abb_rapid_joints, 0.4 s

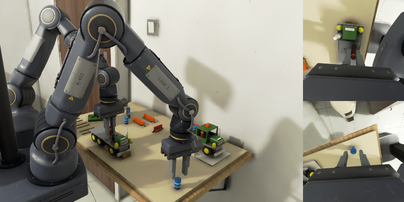R joints 25 15 -10 111 -20 44 -97, 344 -426 72, 0 0 -100, -97 26 0, 36. L joints -43 42 10 106 -25 52 -20, 310 -89 99, 0 0 -100, -100 0 0, 14. Torso joints 434. Base. Camera -162 -840 531, 64 69 -33, 74 -67 2
T_ROB_R: MoveAbsJ [24.6,14.7,-10.3,111.3,-19.6,44.3,-96.5], vmax, fine, tool0;
T_ROB_R: g_MoveTo 35.7;
T_ROB_L: MoveAbsJ [-43.0,41.6,10.3,105.7,-24.8,52.0,-19.6], vmax, fine, tool0;
T_ROB_L: g_MoveTo 14.4;
Set_torso [433.6];
Set_base [0.0,0.0,0.0];

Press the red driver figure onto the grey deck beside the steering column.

T_ROB_L: MoveAbsJ [-43.1,43.1,9.7,106.2,-25.6,50.0,-19.0], vmax, fine, tool0;
T_ROB_L: g_MoveTo 0.4;
Set_base [0.1,0.1,0.0];
